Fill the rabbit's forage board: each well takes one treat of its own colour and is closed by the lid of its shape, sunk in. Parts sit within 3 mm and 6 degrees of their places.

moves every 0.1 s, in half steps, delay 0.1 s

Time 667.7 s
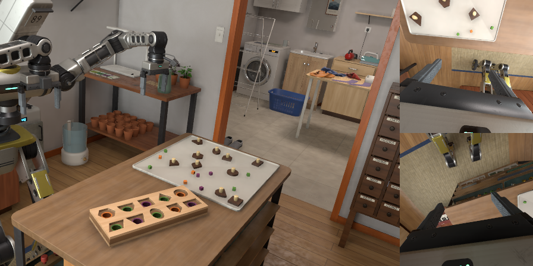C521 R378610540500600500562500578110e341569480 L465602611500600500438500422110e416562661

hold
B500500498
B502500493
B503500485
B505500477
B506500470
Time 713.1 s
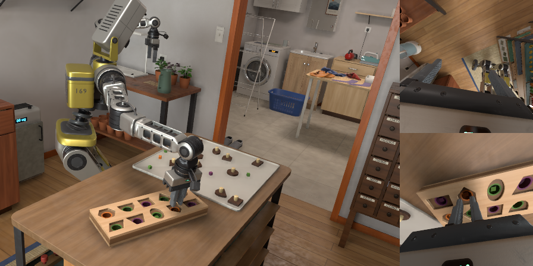C521 R501658496490599514420500440017e449603531 L442602786500600500537500407110e374562768

R516478559494516495500
R524492589492522494500e454520491
R529498613488528493500
R532500625486532492500
R532500630488532493500
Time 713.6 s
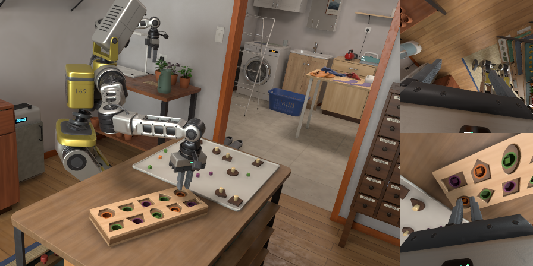C521 R507652514496600507411500454017e440605529 L442602786500600500537500407110e374562768

R533502631488532493500
R533502631486532495500
R531504627487532498500
R530512618487530498500
R524520599490524497500
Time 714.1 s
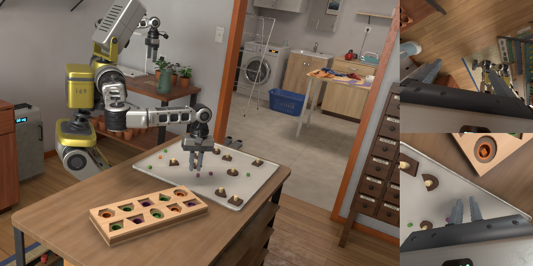C521 R516652548501600493402500482017e447603530 L442602786500600500537500407110e374562768

R517530572491518499500
R511530543496512499500
R504522518
R501512506
R500504500
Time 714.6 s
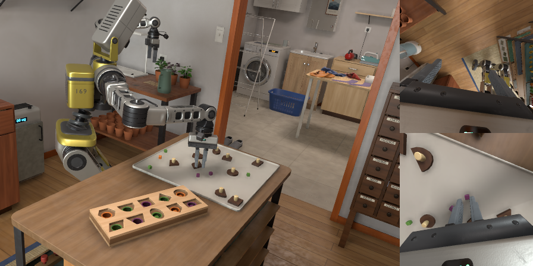C521 R521659565501599486400500496017e459601535 L442602786500600500537500407110e374562768

hold
hold
R500510500500500500509
R500522500
R500532500500502500500
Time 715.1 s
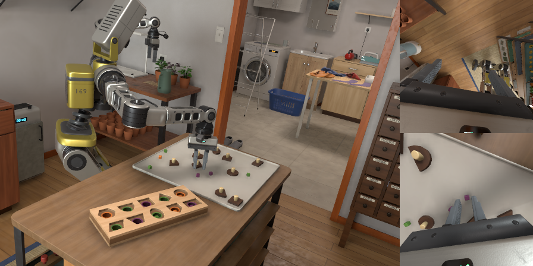C521 R521661565501599486400500496026e459601535 L442602786500600500537500407110e374562768

R500534500
R500528500
R500516500
hold
R500502500
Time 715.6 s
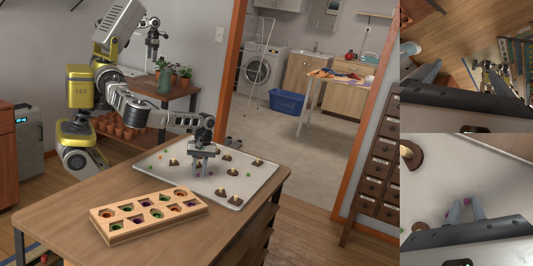C521 R521667565500599486400500497026e460601535 L442602786500600500537500407110e374562768

hold
hold
R500500500500500500474
hold
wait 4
R500482500
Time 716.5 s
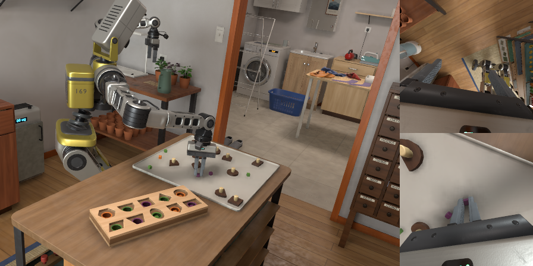C521 R521668565500599486400500497012e460601535 L442602786500600500537500407110e374562768

R500462500
R497444498
R494438491
R482444470500492500500
R466458445499486502500e448514477 Le500500500
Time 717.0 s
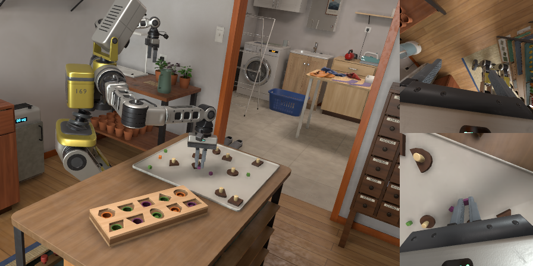C521 R520657564501599486400500497012e458601534 L442602786500600500537500407110e374562768

R450476419500480500500
R442492403500474500500
R435500393499472502500
R435500393499472502500
R436500391500472500500e406526496
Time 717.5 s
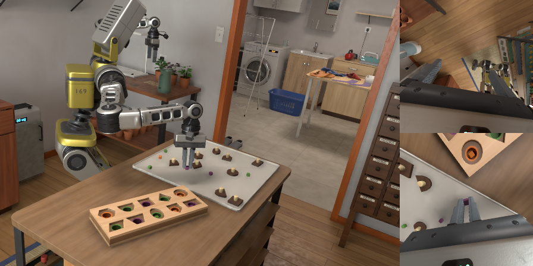C521 R506651542503599487403500477012e436606528 L442602786500600500537500407110e374562768

R436500391500472500500e414524502
R433502392497470500500e424514506
R433502394497470500500e432504508
R440506402500474500500e447502508
R448512412500478500500e459508509
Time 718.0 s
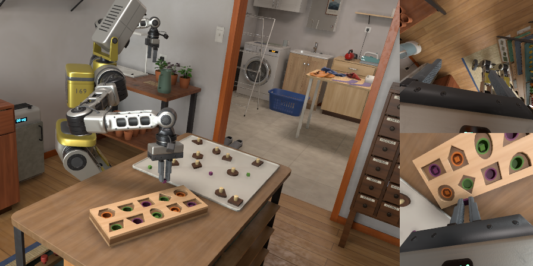C521 R488651514507599488412500452012e414610529 L442602786500600500537500407110e374562768

R461520434498482499500
R475526457497488500500
R487522478499494502500
R496514492
hold
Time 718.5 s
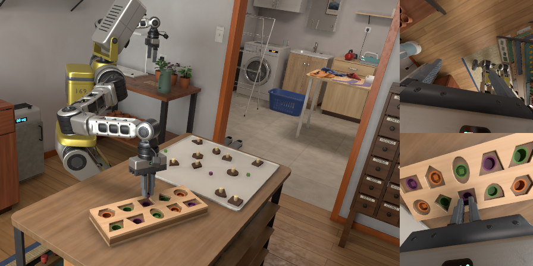C521 R478656498508599489420500440012e407612531 L442602786500600500537500407110e374562768

R500502500
hold
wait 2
R500504500
R502510501
R502516501
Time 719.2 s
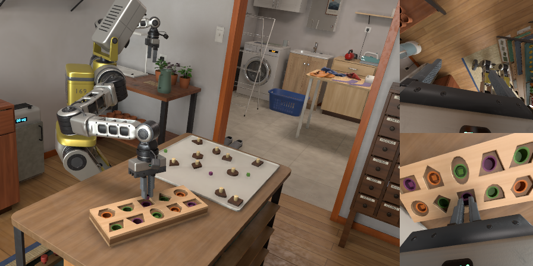C521 R478657498508599489420500440012e407612531 L442602786500600500537500407110e374562768

R500520500498498499500
R500520500
R500518500
R500514500
R500510500
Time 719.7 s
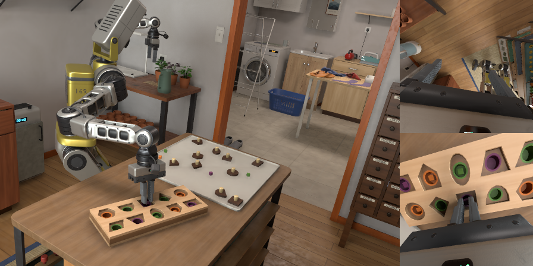C521 R478662498509599488420500440012e407613532 L442602786500600500537500407110e374562768

hold
R500502500
hold
hold
R500500500500500500515
R500500500500500500505
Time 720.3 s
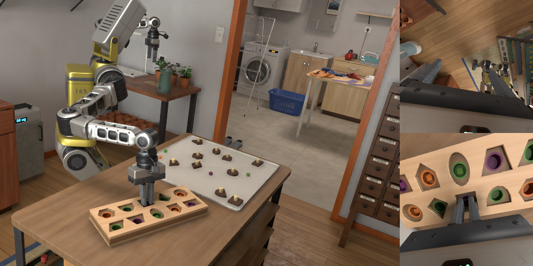C521 R478664498509599488420500440012e407613532 L442602786500600500537500407110e374562768

hold
hold
R500490500e503504500
R500472500e500500500
R500458503e501492498
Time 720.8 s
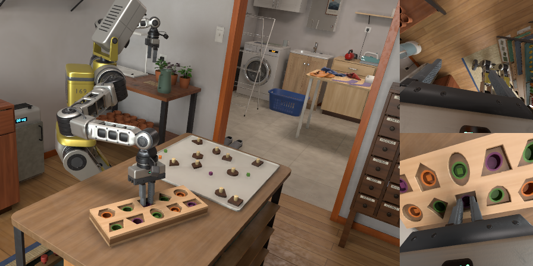C521 R478663498509599488420500440017e407613532 L442602786500600500537500407110e374562768

R500452507502500501500e501490498
R497460528503502502500
R494476560506502505500
R487490592510502507500
R485496618513502509500e483482503
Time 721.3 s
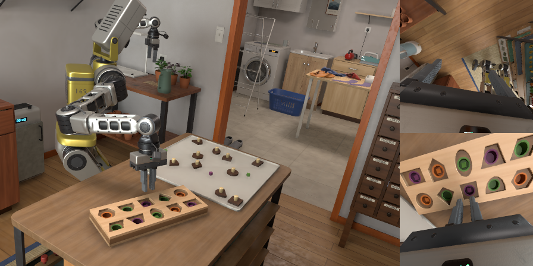C521 R478653505507599491420500440017e406611531 L442602786500600500537500407110e374562768

R485500633515502511500e486462499
R484502637515504511500e497464498
R483502639515504511500e510486497
R486500638515502511500e522498494
R485504633515502511500e530502492
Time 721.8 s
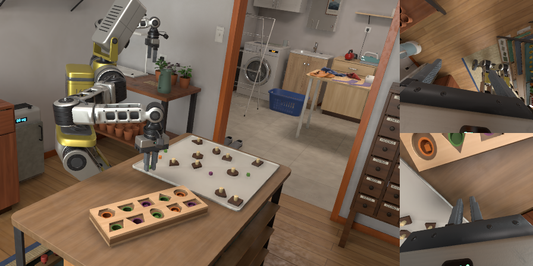C521 R474652539499600502418500443017e404605532 L442602786500600500537500407110e374562768

R485510625515504511500e539500491
R488520605514504508500e533500492
R491530577511502505500e526502494
R496528546
R499520522503500502500
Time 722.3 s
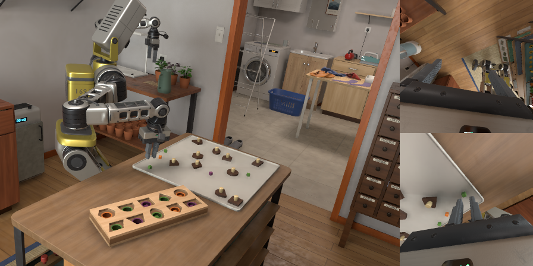C521 R472656569491599513417500445017e412605529 L442602786500600500537500407110e374562768

R500512507
hold
hold
hold
R500510500500496500509
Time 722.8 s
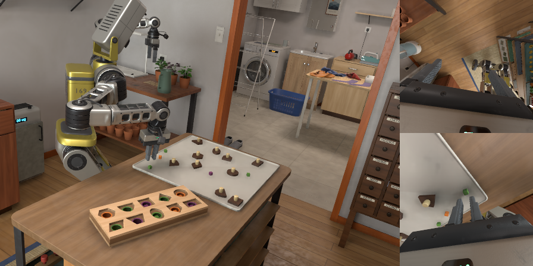C521 R472659572490598514417500445017e414605529 L442602786500600500537500407110e374562768

R500522500500492500500
R501532498500488500500
R501534498500486500500
R498528499500490500500
R498516499500494500500
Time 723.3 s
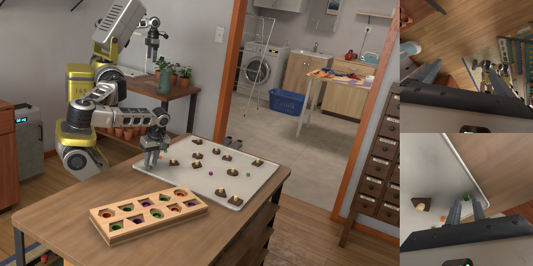C521 R472666572489598513422500437026e415604529 L442602786500600500537500407110e374562768

R500506500e500508500
hold
hold
hold
R500500500500500500474
hold
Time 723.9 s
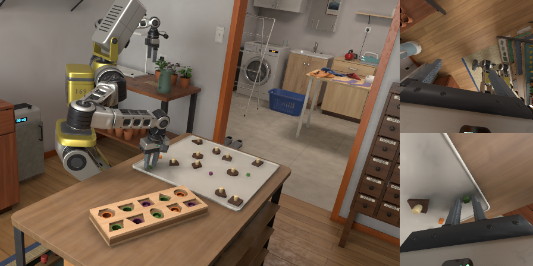C521 R472667571489598513423500436026e416605529 L442602786500600500537500407110e374562768

hold
hold
hold
hold
R500482500
